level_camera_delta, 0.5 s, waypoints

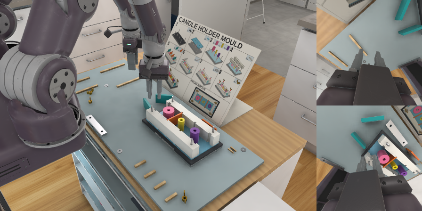R -14 564 806, 0 100 -1, 100 -1 -7, 22. L -102 557 1004, 0 100 0, -14 0 -99, 36. Base. Camera 687, 0 61 80, 100 0 0

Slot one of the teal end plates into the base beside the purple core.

R474540542501448501500 L500499500 B500500500
